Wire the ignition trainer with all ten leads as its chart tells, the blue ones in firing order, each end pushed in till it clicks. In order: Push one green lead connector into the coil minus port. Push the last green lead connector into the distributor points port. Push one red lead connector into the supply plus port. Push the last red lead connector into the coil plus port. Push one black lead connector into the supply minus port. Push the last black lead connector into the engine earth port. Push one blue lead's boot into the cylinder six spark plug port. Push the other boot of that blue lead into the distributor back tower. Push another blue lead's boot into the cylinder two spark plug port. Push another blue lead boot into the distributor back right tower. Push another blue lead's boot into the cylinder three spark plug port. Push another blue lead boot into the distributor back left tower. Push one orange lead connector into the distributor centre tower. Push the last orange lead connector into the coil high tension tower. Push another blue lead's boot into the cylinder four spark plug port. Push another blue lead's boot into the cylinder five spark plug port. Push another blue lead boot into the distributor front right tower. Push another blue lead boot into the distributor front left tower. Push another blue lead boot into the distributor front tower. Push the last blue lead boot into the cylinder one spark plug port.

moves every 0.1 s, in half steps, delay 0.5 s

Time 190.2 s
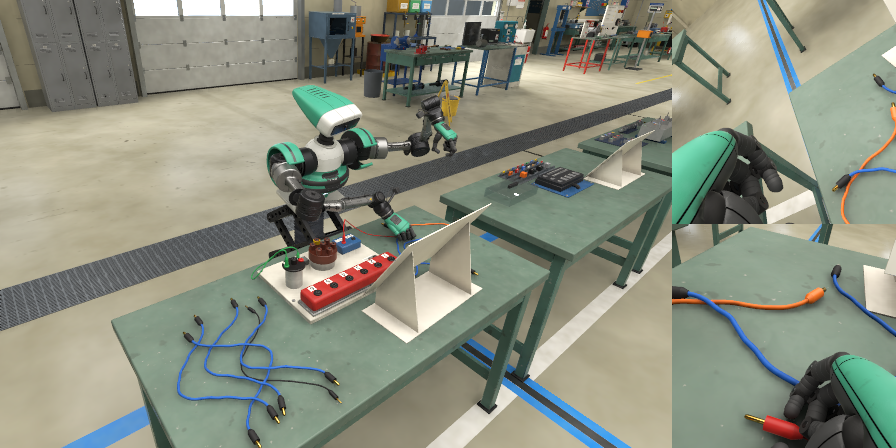C529 R584733640536589529563500422011t517529606i518566608m506543574r490540566l478539560e481676598 L617650673499600501427499568016t518475606i517432608m506456574r490460566l479461560e606663748

R500502500
Ri500495500
Ri501495500
Rt500501500i501495500
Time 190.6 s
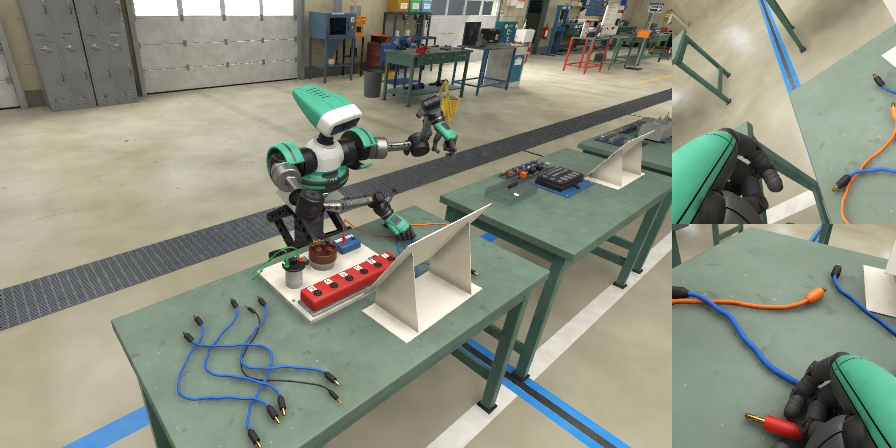C529 R584733641536589529563500422010t517529606i518565608m506543574r490540566l478539560e481676598 L617650673499600501427499568016t518475606i517432608m506456574r490460566l479461560e606663748

Rt500502500i501495500
Rt500499500i500499500
Rt500503499i500497498m500500498r500500499l501500499
Rt501506498i501494497m500500497r500500497l501500497
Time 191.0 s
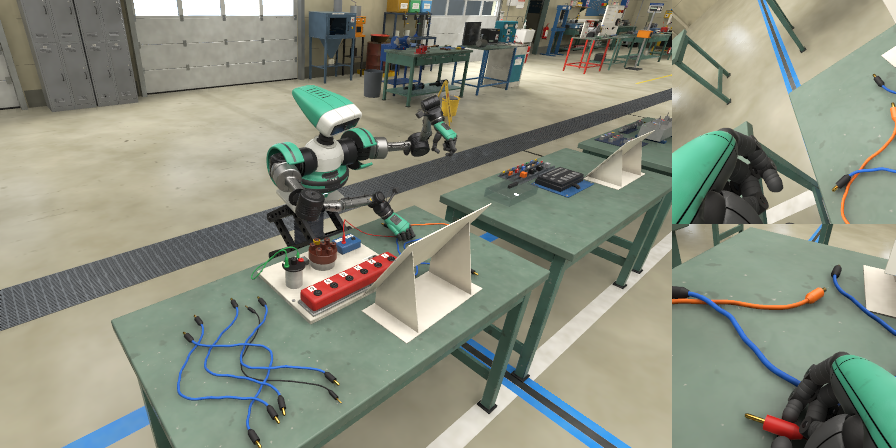C529 R584733641536589529563500422003t518534606i518559608m506543574r490540566l478539560e481676598 L617650674499600501427499568016t518475606i517432608m506456574r490460566l479461560e606663748

Rt501506497m500500497
Ri501494497m500500497r500500497l501500497
Rt500506497m500500497r500500497l501500497
Rt500505498m500500497
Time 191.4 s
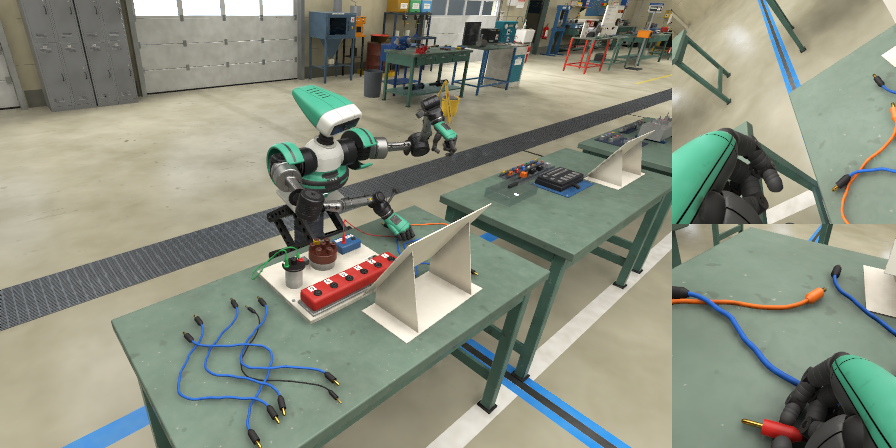C529 R584733641536589529563500422002t518534606i519557608m506543574r490540566l479539560e481676598 L617650674499600501427499568016t518475606i517432608m506456574r490460566l479461560e606663748

Ri501495498m500500497r500500497l500500498
Rm500500497r500500497l500500498
Rt501506498i501494498m500500497l500500498
Rm500500497r500501498l500501498
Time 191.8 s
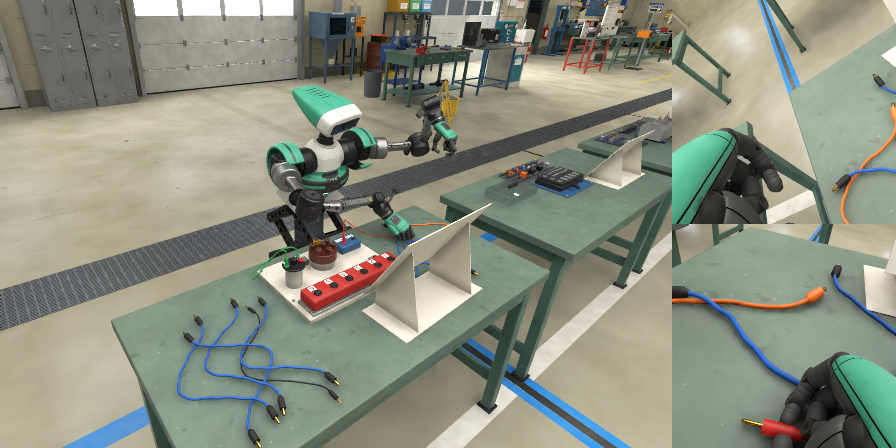C529 R584733641536589529563500422000t518535605i519556607m506543570r490540562l479539556e481676598 L617650674499600501427499568016t518475606i517432608m506456574r490460566l479461560e606663748

Ri501494497m500500497
Rm500501498r499501499
hold
Rm500501499r499501499l500501499
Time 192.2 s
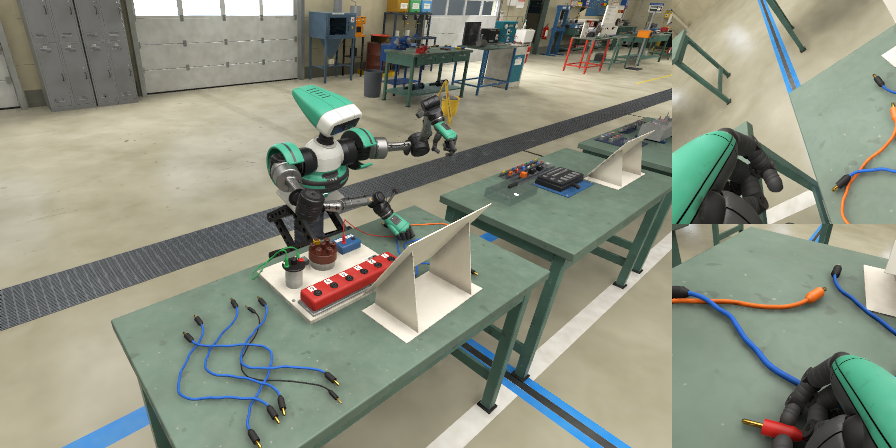C529 R584733641536589529563500422000t518535606i519556608m506543566r491540559l479539553e481676598 L617650674499600501427499568016t518475606i517432608m506456574r490460566l479461560e606663748

hold
R500496500t500507497i501493497r500502499
R498476499t501510495i502491495
R496450498t501509496
